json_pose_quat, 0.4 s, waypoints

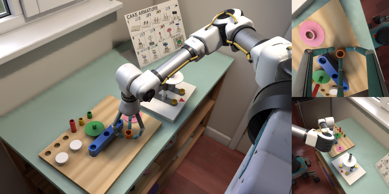R 459 -210 43, 0 0 -100, -54 84 0, 44, tips 0 -29 200, 24 14 199, -24 14 199. Base. Camera 86 277 830, 39 -62 -69, -81 -58 7
{"arm": {"position": [0.459, -0.210, 0.043], "rotation": [0.001, 0.281, -0.960, -0.001], "gripper": 0.044, "thumb": [0.000, -0.029, 0.200], "index": [0.024, 0.014, 0.199], "middle": [-0.024, 0.014, 0.199]}, "base": [0.000, 0.000, 0.000]}

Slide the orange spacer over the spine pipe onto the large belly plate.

{"arm": {"gripper": 0.024, "thumb": [0.000, -0.019, 0.199], "index": [0.016, 0.010, 0.198], "middle": [-0.016, 0.009, 0.198]}}
